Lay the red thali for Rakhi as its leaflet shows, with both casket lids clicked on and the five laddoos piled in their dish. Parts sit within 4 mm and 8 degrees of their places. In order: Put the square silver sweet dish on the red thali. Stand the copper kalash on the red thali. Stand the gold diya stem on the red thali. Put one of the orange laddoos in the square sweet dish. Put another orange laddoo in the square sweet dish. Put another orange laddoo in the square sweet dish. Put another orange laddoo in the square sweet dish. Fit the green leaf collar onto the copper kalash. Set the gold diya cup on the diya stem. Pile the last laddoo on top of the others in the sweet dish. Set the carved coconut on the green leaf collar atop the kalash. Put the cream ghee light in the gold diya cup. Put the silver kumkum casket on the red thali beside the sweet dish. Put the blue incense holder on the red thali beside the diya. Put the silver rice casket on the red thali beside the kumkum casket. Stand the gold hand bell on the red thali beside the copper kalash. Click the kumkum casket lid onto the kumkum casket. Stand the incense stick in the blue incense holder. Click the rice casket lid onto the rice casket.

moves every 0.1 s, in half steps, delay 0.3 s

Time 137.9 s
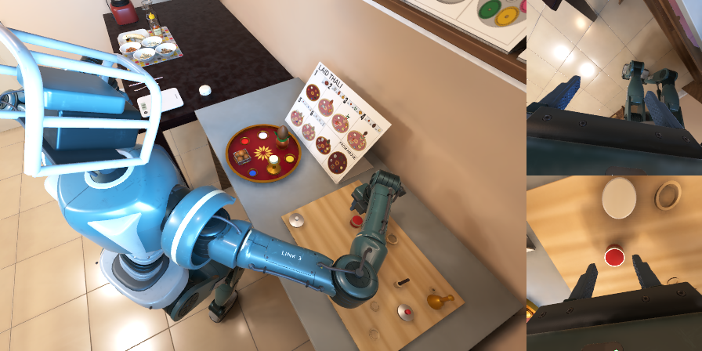C555 R582698339500600499545499411060e544632275 L377654416501600500585500448110e308627403

R500516502
R500530502
R500536502
R500532502
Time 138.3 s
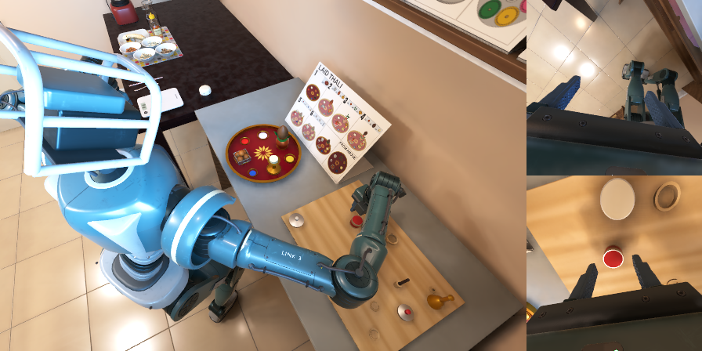C555 R582699340501600499545499411060e544632276 L377654416501600500585500448110e308627403

R500526500
R500518500
R500510500
hold
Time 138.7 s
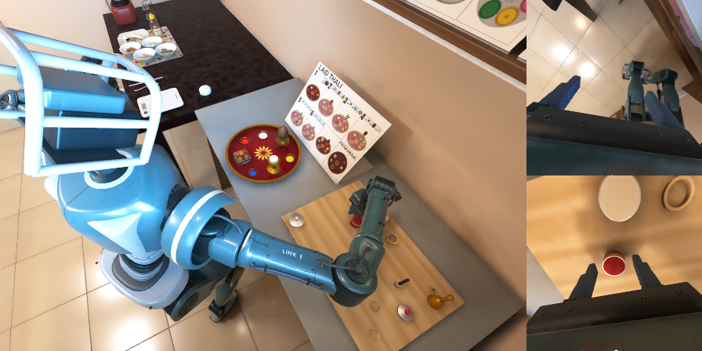C555 R582706340500600499546499411060e544634277 L377654416501600500585500448110e308627403

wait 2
R500498500500502500469
hold
R500500500500500500500
hold
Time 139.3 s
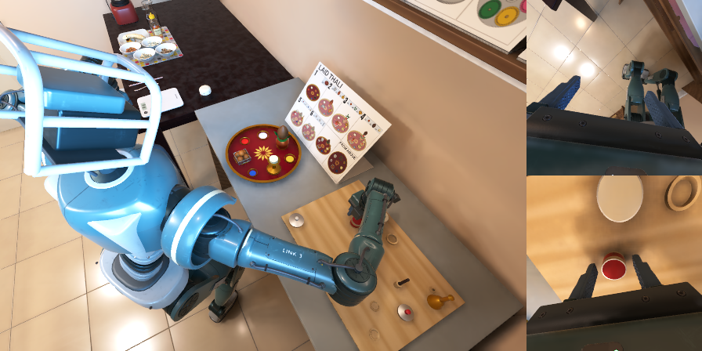C555 R582707340500600499545499411060e544634277 L377654416501600500585500448110e308627403

hold
hold
hold
hold
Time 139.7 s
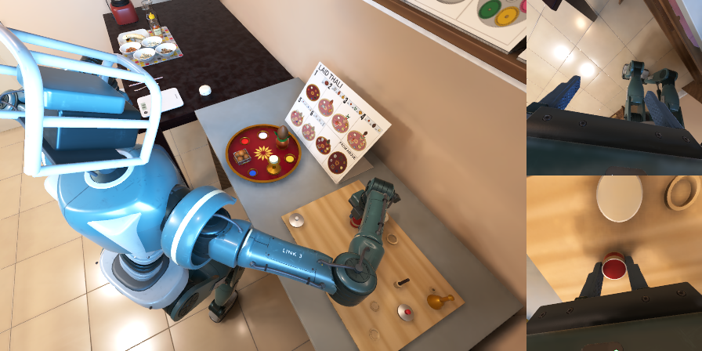C555 R582707340500600499545499411037e544634277 L377654416501600500585500448110e308627403

R498478502500500500490e500490498
R491454509e501482496
R472436528e502484502
R448434549
R431442567
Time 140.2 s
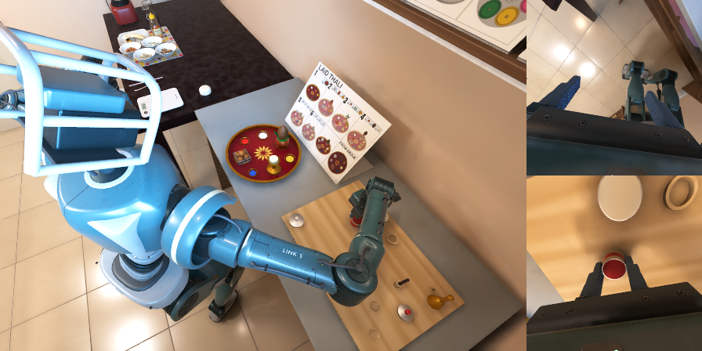C555 R581702340501600499545499411037e544632276 L377654416501600500585500448110e308626403

R424456574
R422468577
R420474579
R418480579
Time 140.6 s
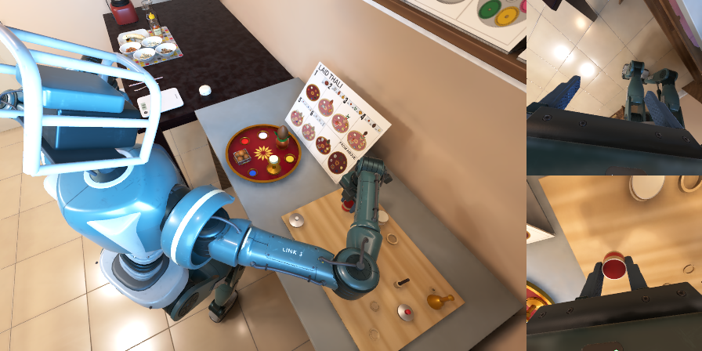C555 R569691353501600499545499411037e545631281 L377654416501600500585500448110e308626403

R420484579
R419488581e507498578
R417492581
R417496581
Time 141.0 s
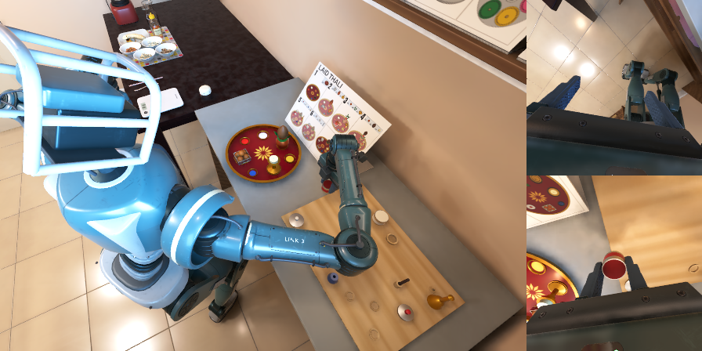C555 R552686369501600500545499411037e548632294 L377654416501600500585500448110e308626403

R417498581
R419500581
R417500581
R417500581
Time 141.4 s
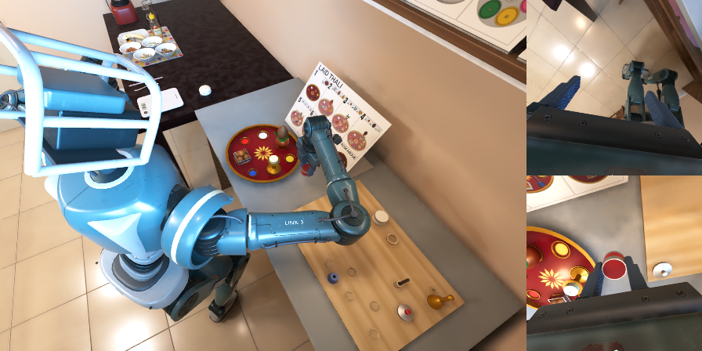C555 R535685386501600500545499411037e547633312 L377654416501600501585500448110e308627403

R418500579e466498594
R420500579e460496589
R419500581e452498590
R417504583e444502589
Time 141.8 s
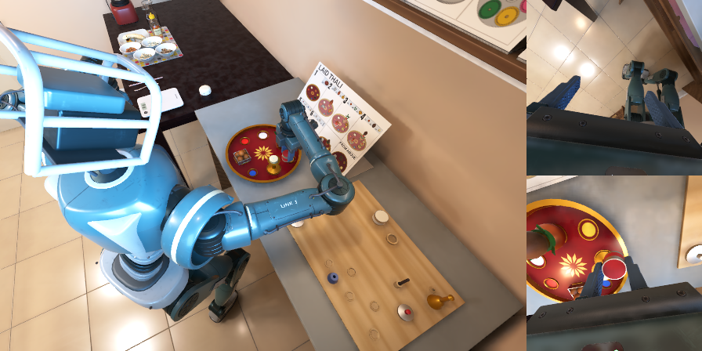C555 R515685405501600500545499411037e542633331 L377654416501600501585500448110e308626403

R417508581e436502588
R420516579
R422522577
R422534577
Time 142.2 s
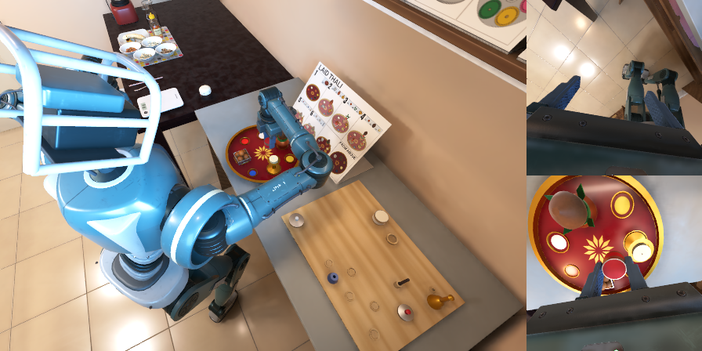C555 R500686420501600500545500411037e530633350 L377654416501600500585500448110e308626403

R424544574
R438556562
R454560548
R476554527
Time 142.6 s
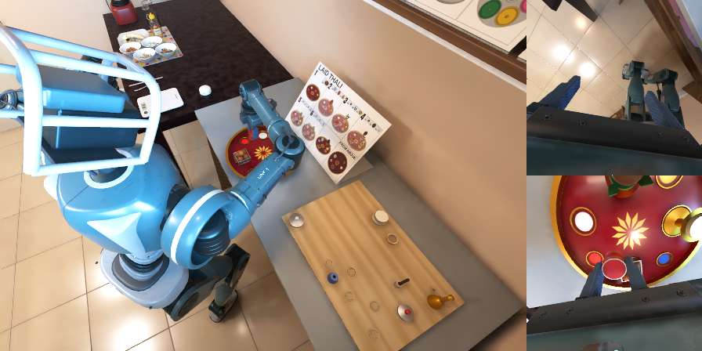C555 R484693435501600500545499411037e512637365 L377654416501600501585500448110e308626403

R490542513
R500524502
R502508500
hold
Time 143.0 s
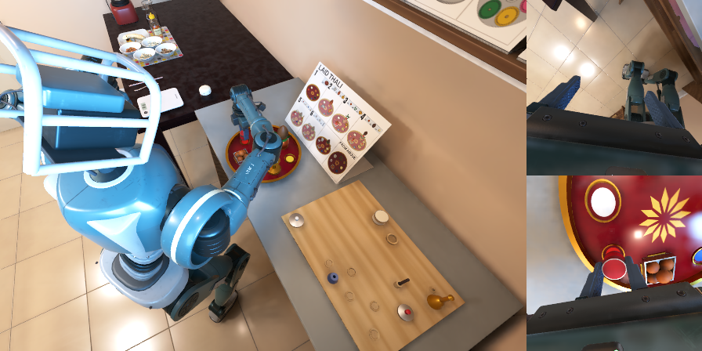C555 R477703442501600500545500411037e502642371 L377654416501600501585500448110e308626403

hold
R500500500
R500504500
R498510500
R498512500
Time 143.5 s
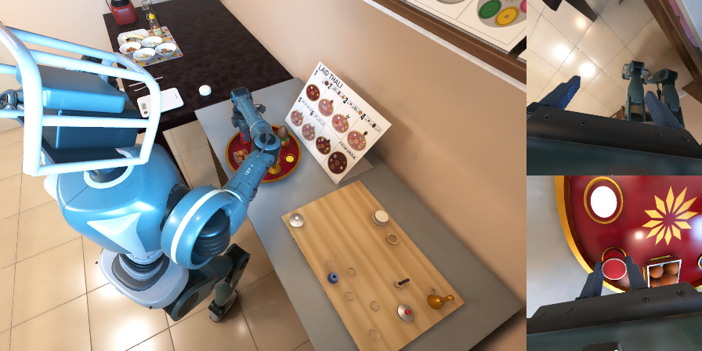C555 R477704442501600501545500411037e502642371 L377654416501600500585500448110e308626403

R500512500
R500512500
R500512500e500498500
R500512500
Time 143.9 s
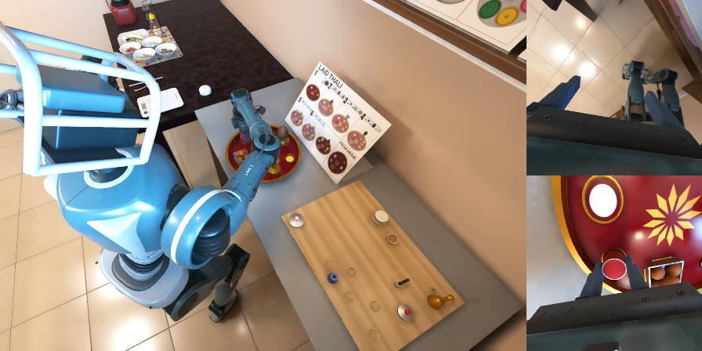C555 R477707442501600501545500411037e501643371 L377654416501600500585500448110e308626403

R500510500
R500500500
hold
hold
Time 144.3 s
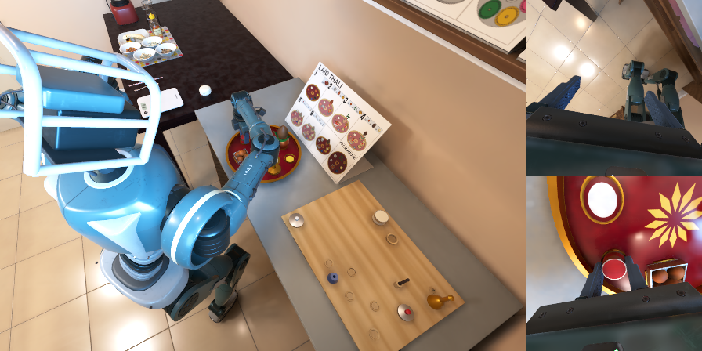C555 R477708442501600501545500411037e501643371 L377654416501600501585500448110e308626403

hold
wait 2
R500500500500500500516
hold
hold
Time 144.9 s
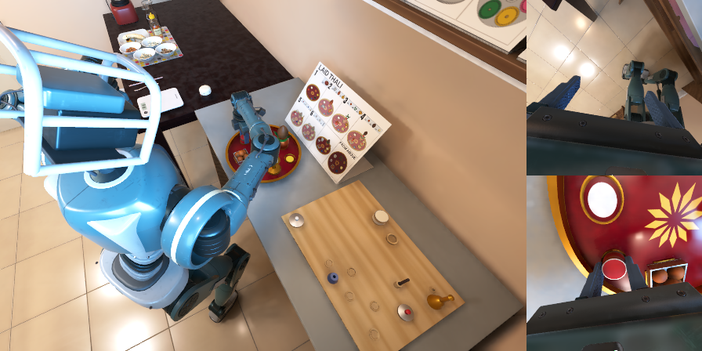C555 R477708442501600501545500411037e501643371 L377654416501600500585500448110e308626403

hold
hold
R500484500
R500464498
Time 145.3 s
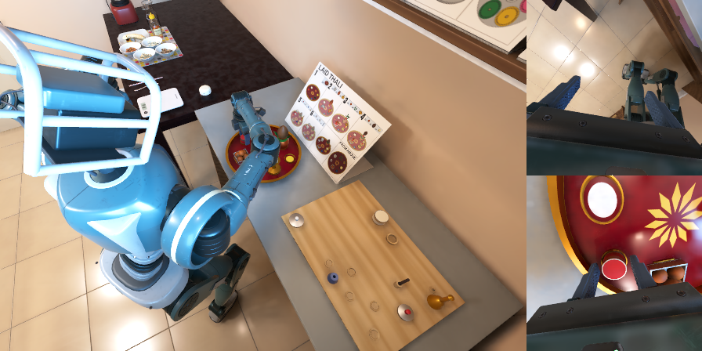C555 R477708442501600501545500411053e501643371 L377654416501600500585500448110e308626403

R507452479
R518456448
R530464420
R537472400e599488432
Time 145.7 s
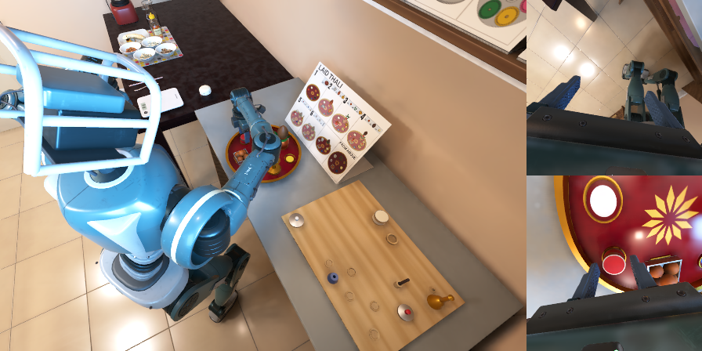C555 R477702440501600501545500411053e504641370 L377654417501600500585500448110e308626403

R542482391
R545486387498500500500
R547490388
R551494390
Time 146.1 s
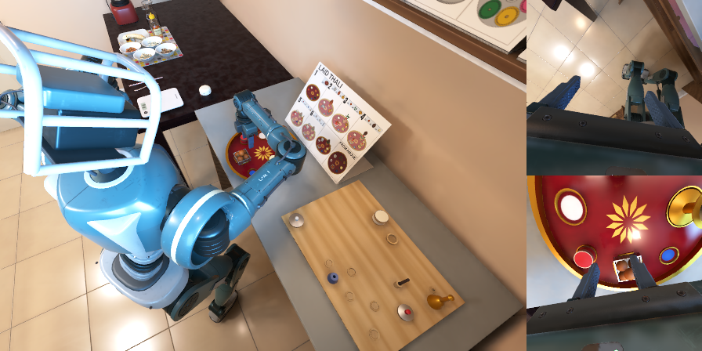C555 R484696422501600502545501411053e523639356 L377654416501600500585500448110e308626403

R553496391
R553498391e554492397
R554496393e546486392
R556494393e540486383
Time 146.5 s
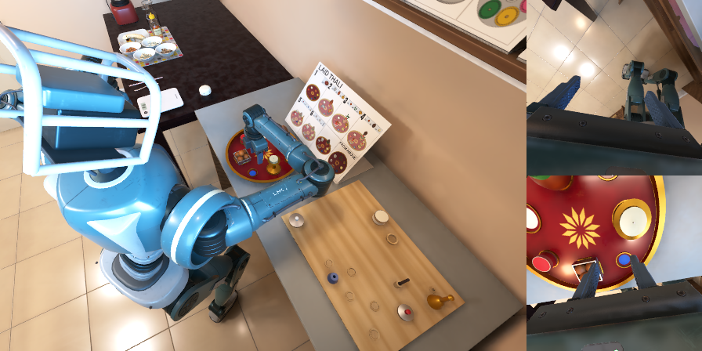C555 R496694396501600501545501411053e538639337 L377654416501600500585500448110e308626403

R557492391e528486381
R558492393
R560490396
R560490396
